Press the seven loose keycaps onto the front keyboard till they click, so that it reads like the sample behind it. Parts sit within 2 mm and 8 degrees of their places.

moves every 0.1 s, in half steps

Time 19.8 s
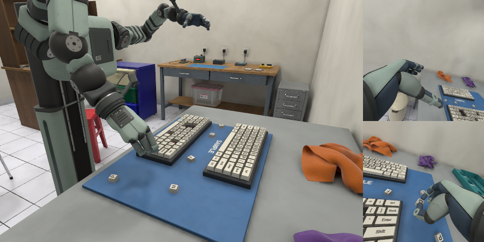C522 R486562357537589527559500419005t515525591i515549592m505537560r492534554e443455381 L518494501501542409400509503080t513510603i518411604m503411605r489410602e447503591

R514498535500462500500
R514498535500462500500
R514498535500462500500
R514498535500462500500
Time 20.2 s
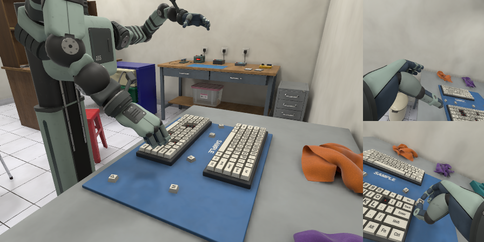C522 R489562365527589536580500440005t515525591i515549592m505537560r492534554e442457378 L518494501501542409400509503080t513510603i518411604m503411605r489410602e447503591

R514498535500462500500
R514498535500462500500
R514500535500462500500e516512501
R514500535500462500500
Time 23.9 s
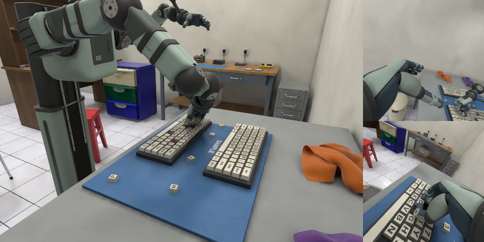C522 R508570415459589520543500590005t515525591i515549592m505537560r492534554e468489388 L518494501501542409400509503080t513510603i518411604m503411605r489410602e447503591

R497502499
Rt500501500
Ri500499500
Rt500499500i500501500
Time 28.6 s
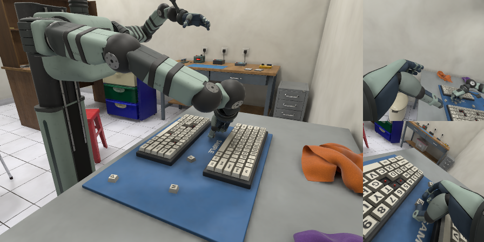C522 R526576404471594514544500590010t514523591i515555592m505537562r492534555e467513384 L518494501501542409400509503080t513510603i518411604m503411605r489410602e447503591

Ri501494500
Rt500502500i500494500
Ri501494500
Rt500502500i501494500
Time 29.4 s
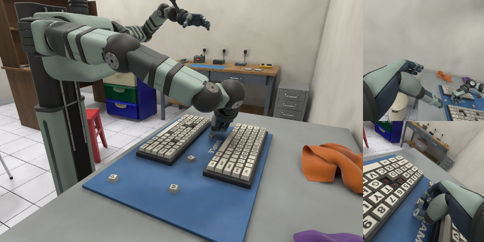C522 R526576404471594514544500590005t515525591i515548591m505537562r492534555e467513384 L518494501501542409400509503080t513510603i518411604m503411605r489410602e447503591

Ri500498500m500500498
hold
hold
hold
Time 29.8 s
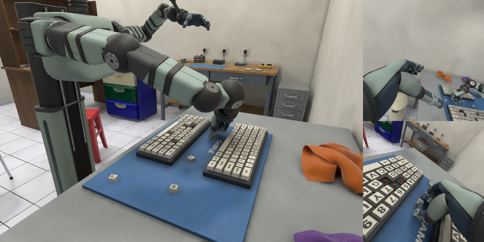C522 R526576404471595514544500590005t515525591i515548592m505537560r492534554e467513384 L518494501501542409400509503080t513510603i518411604m503411605r489410602e447503591

R496488500
R496474500
R496456500500504500500
R494448501500512500500
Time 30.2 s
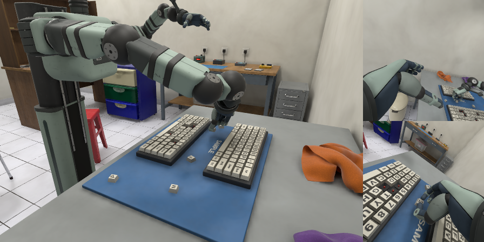C522 R526569404471595515547500588005t515525591i515549593m505537560r492534554e467508383 L518494501501542409400509503080t513510603i518411604m503411605r489410602e447503591

R493454503502522499500
R489466505502532499500
R490478502500538500500
R491488500500538500500
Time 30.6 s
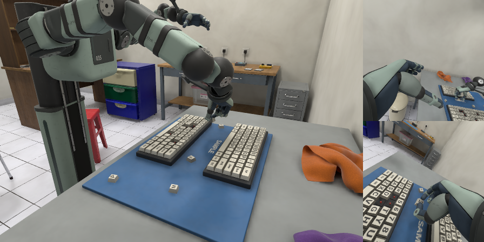C522 R525563405476595522567500574004t515525590i515549593m505537560r492534554e466488386 L518494501501542409400509503080t513510603i518411604m503411605r489410602e447503591

R491496500500538500500
R491498500500538500500e496452530
R491496500500538500500
R491496500500538500500
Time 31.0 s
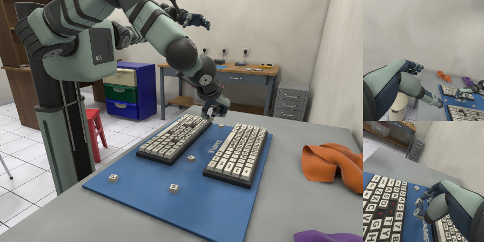C522 R524563405483594528585500552004t515525590i515549593m505537560r492534554e465476392 L518494501501542409400509503080t513510603i518411604m503411605r489410602e447503591

R489496501499538498500
R490496502499538498500
R490496502500538500500
R492496501502538499500
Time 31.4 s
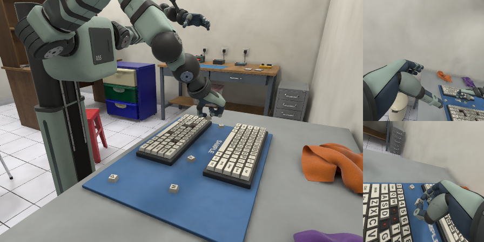C522 R523562406492595531597500525004t515525590i515549593m505537560r492534554e462468398 L518494501501542409400509503080t513510603i518411604m503411605r489410602e447503591

R492498501502538499500
R490498502500538500500
R490496502500538500500
R490496502500538500500
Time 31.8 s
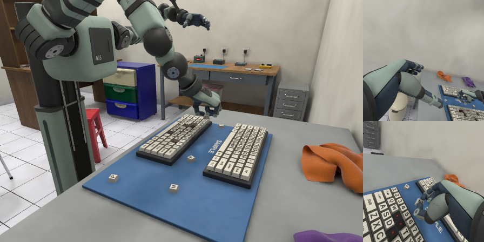C522 R521562407501595533600500496004t515525590i515549593m505537560r492534554e460462404 L518494501501542409400509503080t513510603i518411604m503411605r489410602e447503591

R490498502500538500500
R490498502500536500500
R490498502500536500500
R490498502500538500500
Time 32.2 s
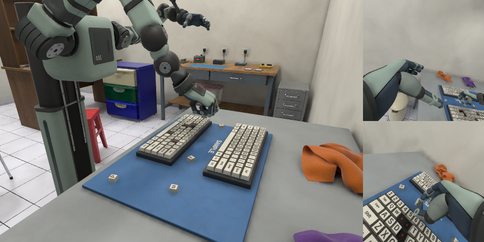C522 R520561407510595531595500468004t515525590i515549593m505537560r492534554e458458413 L518494501501542409400509503080t513510603i518411604m503411605r489410602e447503591

R491498504502538499500e490488522
R491498504502538499500e489488505
R490500502500538500500e493492510 L497498497
R489500501500538500500e497496512
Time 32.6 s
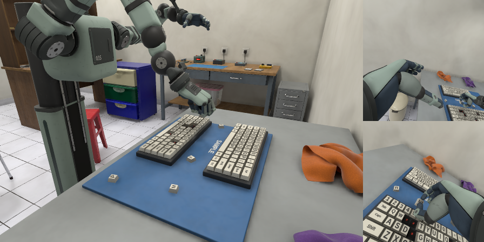C522 R518562408519594527582500442004t515525590i515549593m505537560r492534554e456455417 L518494501501542409400509503080t513510603i518411604m503411605r489410602e447503591

R490500502500540500500e501500506
R491500504500540500500e503504512
R490500502500538500500e508508512
R490500502500538500500e508510514
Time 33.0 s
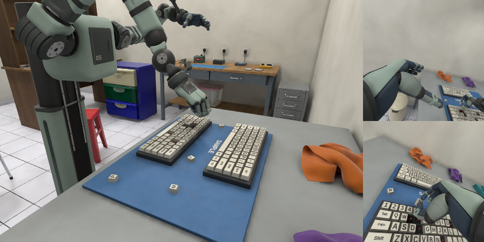C522 R517562409526595520561500421004t515525590i515549593m505537560r492534554e456455419 L518494501501542409400509503080t513510603i518411604m503411605r489410602e447503591

R490502502500538500500e512514508
R491502504500538500500e513518509
R491500504500540500500e515520504
R491500504500538500500e516522506
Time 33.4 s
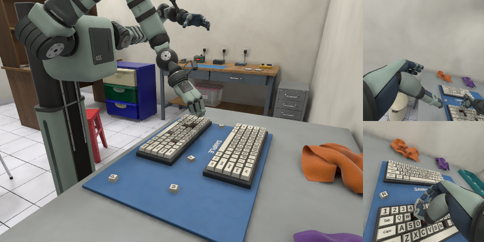C522 R516562410530595512535500406004t515525590i515549593m505537560r492534553e459458420 L518494501501542409400509503080t513510603i518411604m503411605r489410602e447503591

R491502504500538500500e518524501
R491502504500538500500e520526504
R490502502500538500500
R491502504500538500500
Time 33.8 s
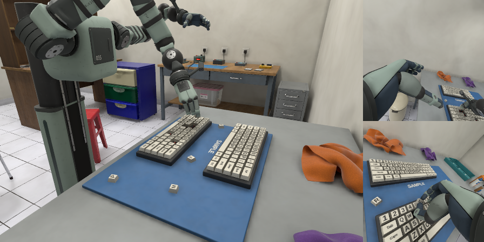C522 R514563411532595502507500400004t515525590i515549593m505537560r492534554e462463422 L518494501501542409400509503080t513510603i518411604m503411605r489410602e447503591

R492502506500538500500e515526518
R492504506500538500500e520534504
R491504504500538500500e519534507
R490502502500538500500
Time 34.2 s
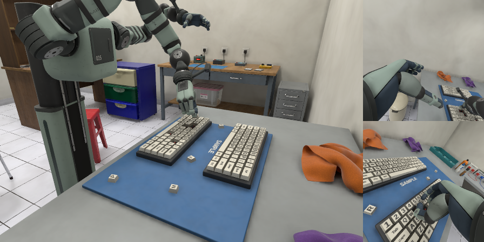C522 R513563412531595493478500403004t515525590i515549593m505537560r492534554e465469424 L518494501501542409400509503080t513510603i518411604m503411605r489410602e448503591

R491502504500538500500
R492504506500536500500
R493510503500528500500e509526524
R495518502500520500500
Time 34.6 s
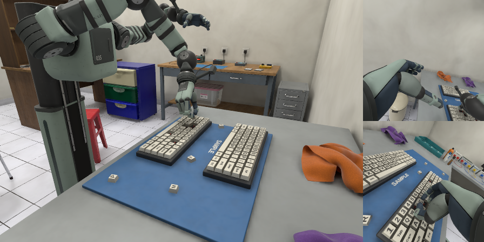C522 R511565413529595485455500411004t515525590i515549593m505537560r492534553e468474428 L518494501501542409400509503080t513510603i518411604m503411605r489410602e447503591

R496518500500512500500
R497514499
hold
R497502497499500498500
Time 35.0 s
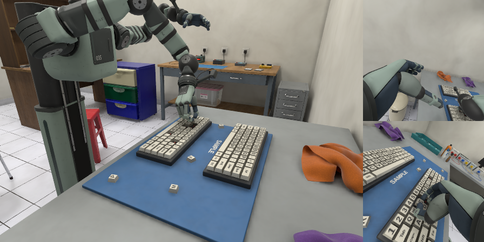C522 R511568413528595484452500412004t515525590i515549593m505537560r492534554e469477430 L518494501501542409400509503080t513510603i518411604m503411605r489410602e447503591

hold
R497500499
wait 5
R498498496
hold
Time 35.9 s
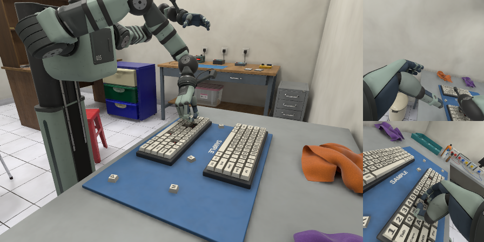C522 R511568413528595484452500412004t515525590i515549593m505537560r492534554e469478430 L518494501501542409400509503080t513510603i518411604m503411605r489410602e447503591

hold
hold
R499502498
R501506497
R498510496
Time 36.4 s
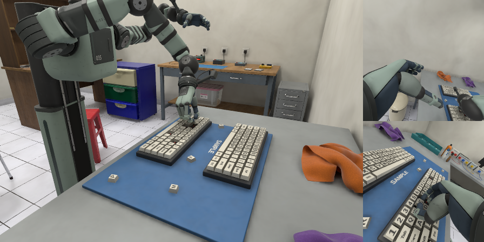C522 R512569412529594484452500413004t515525590i515549593m505537560r492534554e469478430 L518494501501542409400509503080t513510603i518411604m503411605r489410602e447503591

R497512497
R497510499
R498506501
R497502499
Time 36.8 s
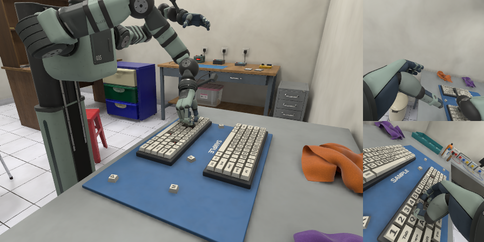C522 R512571412528595484452500413004t515525590i515549593m505537560r492534554e470480430 L518494501501542409400509503080t513510603i518411604m503411605r489410602e447503591

Rt500501500
Rt500501500i500499500
Rt500499500i500501500
hold
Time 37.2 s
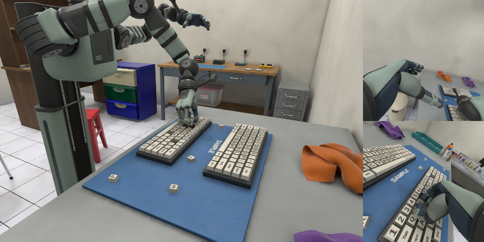C522 R512571412528594484452500412004t515525591i515548593m505537560r492534553e470480430 L518494501501542409400509503080t513510603i518411604m503411605r489410602e447503591

Rt500497500i500505500m500500501r500500501
Rt499494501i499508499
Rt499493501i499509499m500500502
Rt499496500r500500501
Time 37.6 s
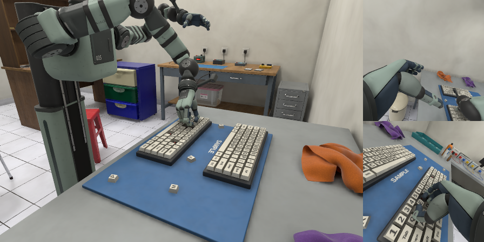C522 R512571412529594484452500412013t514520591i515555592m505537561r492534554e470480430 L518494501501542409400509503080t513510603i518411604m503411605r489410602e447503591

Rt500500499
Rr500500501
R497500499
hold
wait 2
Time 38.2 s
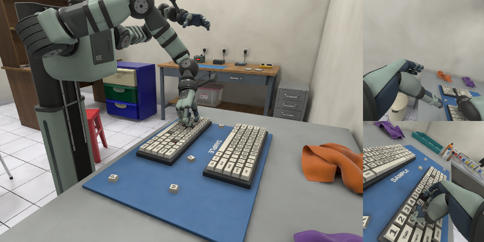C522 R512571412529594484452500412015t514520590i514559592m505537562r492534555e470480430 L518494501501542409400509503080t513510603i518411604m503411605r489410602e447503591

R497490499
R497480499
R503466501500496500500
R513460505500488500500
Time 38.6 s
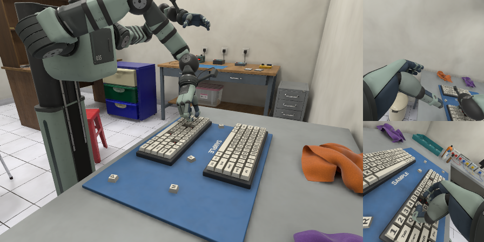C522 R513566413529594485454500411015t514520590i514559592m505537562r492534555e469477430 L518494501501542409400509503080t513510603i518411604m503411605r489410602e447503591

R529468511500478500500
R543482518500468500500e500502504
R550494519500462500500e505512502
R552506518500462500500e507518501
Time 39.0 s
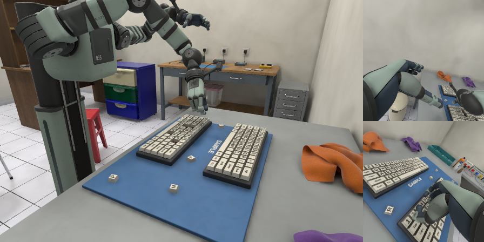C522 R523563417531595492477500403015t514520590i514559592m505537562r492534555e468476431 L518494501501542409400509503080t513510603i518411604m503411605r489410602e447503591

R553522520500462500500e511530499
R550534519500464500500e515542495
R540536515499472498500e515542493
R525532511501480497500
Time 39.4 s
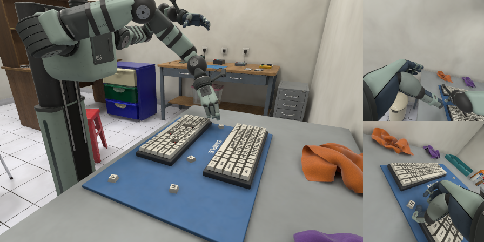C522 R533570421532595500500500400015t514520590i514559592m505537562r492534555e471483430 L518494501501542409400509503080t513510603i518411604m503411605r489410602e447502591

R513524505502488499500
R504516500500494500500e505520496
Re506518493
R497502499
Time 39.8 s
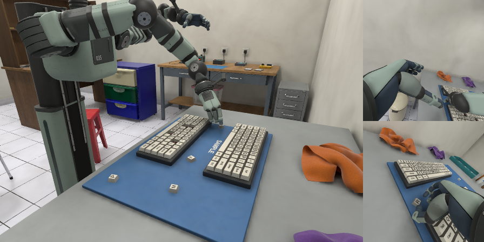C522 R535573422532595501505500400015t514520590i514559592m505537562r492534555e472487429 L518494501501542409400509503080t513510603i518411604m503411605r489410602e447503591

hold
hold
hold
R502504495
R505510491
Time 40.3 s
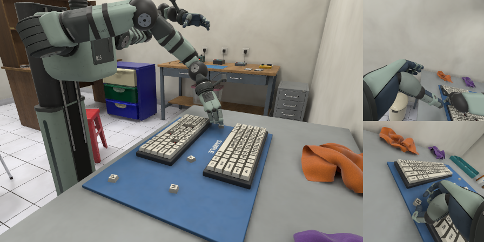C522 R535574422532595501505500400015t514520590i514559592m505537562r492534555e472488429 L518494501501542409400509503080t513510603i518411604m503411605r489410602e447503591

R504510494
R500508496
R497506499
R497502499
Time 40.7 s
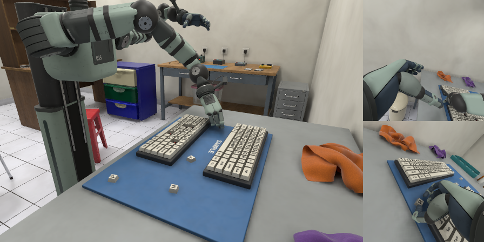C522 R536576421532595501505500400015t514520590i514559592m505537562r492534555e473490429 L518494501501542409400509503080t513510603i518411604m503411605r489410602e447503591

R497500499
Rt500501500i500498500
Rt501505500i501495500
hold
Ri500495500
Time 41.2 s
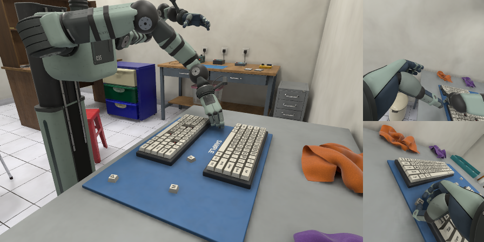C522 R536576421532595501505500400009t515524590i515554592m505537562r492534555e473490429 L518494501501542409400509503080t513510603i518411604m503411605r489410602e447503591

Rt500502500i500495500
Ri500495500
Rt500502500i501495500
Rt500503500i501495500
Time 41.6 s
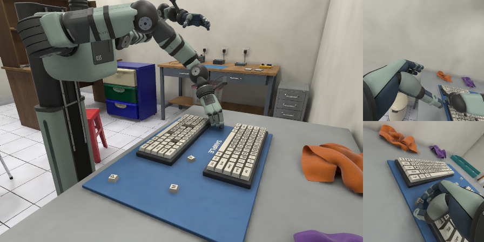C522 R536576421532595501505500400004t515526591i515549592m506537562r492534555e473490429 L518494501501542409400509503080t513510603i518411604m503411605r489410602e447503591

Rt500503500i501495500
Rt500500499i500499499
Rm500500499r500500499
hold
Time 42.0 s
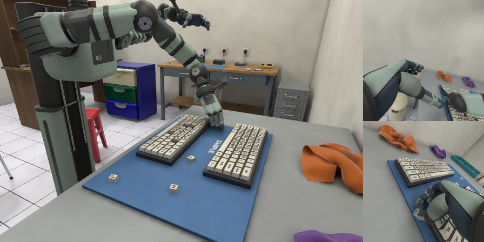C522 R536576421532595501505500400005t515525590i515549592m506537562r492534555e473490429 L518494501501542409400509503080t513510603i518411604m503411605r489410602e447503591

Rt500502499i500498499r500500498
Rm500500499
Rt500501500
R497496499
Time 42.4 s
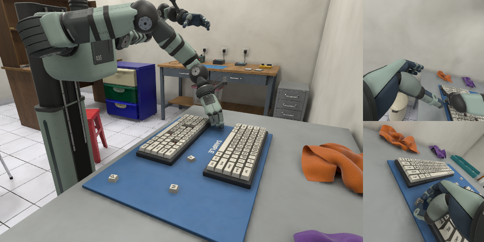C522 R536576421532595501505500400005t515525590i515549592m506537561r492534553e473490429 L518494501501542409400509503080t513510603i518411604m503411605r489410602e447503591

R497488499
R497474497
R489458494500504500500
R478448490500512500500
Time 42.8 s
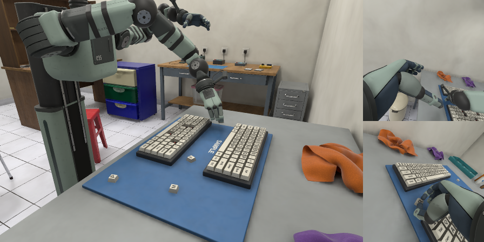C522 R535570420532595500502500400005t515525591i515549592m506537560r492534553e472486428 L518494501501542409400509503080t513510603i518411604m503411605r489410602e447503591

R459448481500522500500
R442458474502530499500
R436478470502534499500e489466494
R435494468500536500500e490474507
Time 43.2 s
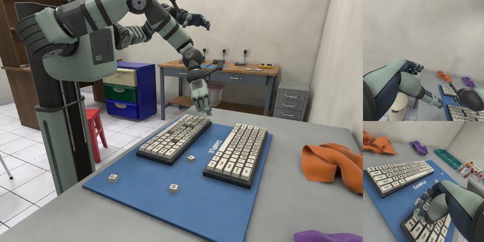C522 R523563415532594494480500402005t515525591i515549592m506537560r492534553e469477425 L518494501501542409400509503080t513510603i518411604m503411605r489410602e447503591

R436502470500536500500e493484503
R438506471500536500500e495490498
R450516477501528502500e500500496
R464524483501518502500
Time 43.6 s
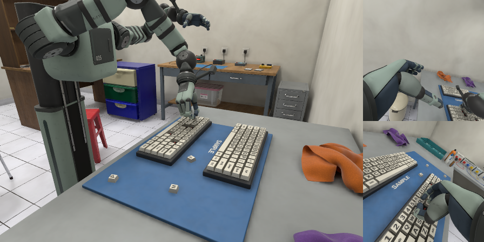C522 R511565409530595486458500409005t515525591i515549592m506537560r492534553e468474424 L518494501501542409400509503080t513510603i518411604m503411605r489410602e448503591

R478524490500510500500
R489518494500506500500
R495510498
hold
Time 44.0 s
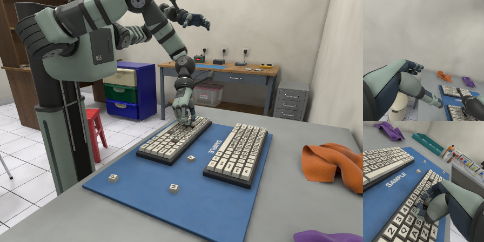C522 R509569408529595485454500411005t515525591i515549592m506537560r492534553e469477423 L518494501501542409400509503080t513510603i518411604m503411605r489410602e447503591

hold
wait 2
R497502497
R497504497
R499506498
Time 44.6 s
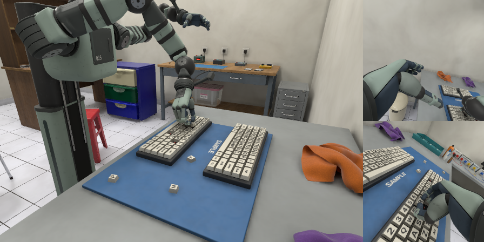C522 R509569408529595485454500411005t515525591i515549592m506537560r492534553e469477423 L518494501501542409400509503080t513510603i518411604m503411605r489410602e447503591

R499506498
R497506499
R497504499
R497502499
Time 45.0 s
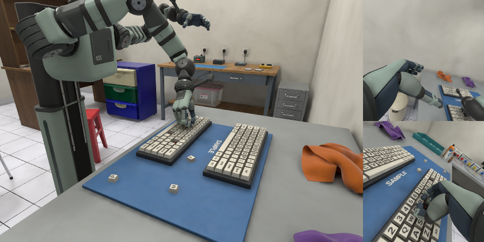C522 R509571408529595485454500411005t515525591i515549592m506537560r492534553e470478423 L518494501501542409400509503080t513510603i518411604m503411605r489410602e447503591

Ri500499500
hold
Rt500499500i500501500
hold
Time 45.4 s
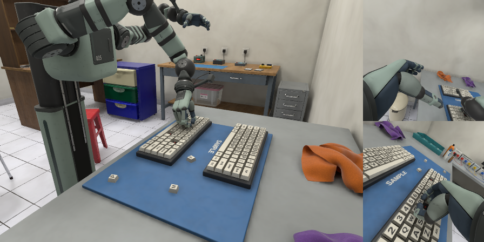C522 R509571408529595485454500411005t515525591i515549592m506537560r492534553e470478423 L518494501501542409400509503080t513510603i518411604m503411605r489410602e447503591

Rt500498500i500502500
Rt500496500i499506500m500500501r500500501
Rt499494500i499509500
Rm500500502r500500502
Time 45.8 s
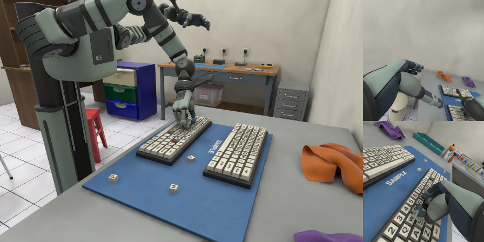C522 R509571408529595485454500411011t514521591i515554592m506537561r492534554e470478423 L518494501501542409400509503080t513510603i518411604m503411605r489410602e447503591

Rt500499500
Rt500501500
hold
hold
R497492499
